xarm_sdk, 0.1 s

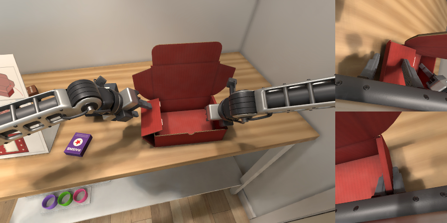R 484 -205 21, 53 2 -85, 4 -100 0, 10. L 480 57 77, 44 -50 -75, 3 -82 57, 49. Base. Head -4 49. Camera 114 -5 483, 66 -5 -75, -7 -100 0
right.set_servo_cartesian([483.7, -204.6, 20.8, -179.9, -32.2, 2.0])
right.set_gripper_position(74)
left.set_servo_cartesian([480.3, 57.0, 77.2, 142.8, -20.2, 16.7])
left.set_gripper_position(382)
base.move(0.0, 0.0, 0.0)
head.move(-4.1, 49.0)

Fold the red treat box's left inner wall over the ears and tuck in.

right.set_servo_cartesian([485.3, -206.6, 2.7, -179.9, -33.1, 1.4])
right.set_gripper_position(67)
left.set_servo_cartesian([482.1, 30.7, 74.4, 147.9, -23.4, 15.6])
left.set_gripper_position(358)
head.move(-4.0, 48.9)
